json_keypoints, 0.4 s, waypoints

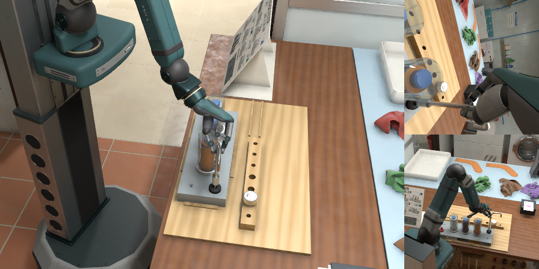R 575 -121 206, 27 -51 -82, 91 41 5, 0, tips 15 35 124, 16 55 126, 7 45 62. Base. Camera 923 -1009 1096, -31 68 -66, 90 43 3
{"arm": {"points": [542.4, -60.6, 304.6, 566.1, -125.5, 206.0, 584.5, -117.3, 207.0], "thumb": [15.3, 34.8, 124.3], "index": [16.4, 54.6, 125.6], "middle": [6.5, 45.4, 62.4]}, "base": [0.0, 0.0, 0.000]}

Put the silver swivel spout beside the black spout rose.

{"arm": {"points": [543.7, -62.2, 299.1, 565.9, -125.1, 198.9, 584.3, -117.3, 200.0], "thumb": [16.8, 45.8, 121.1], "index": [18.2, 43.5, 121.6], "middle": [6.5, 45.3, 62.2]}, "base": [0.0, 0.0, 0.001]}
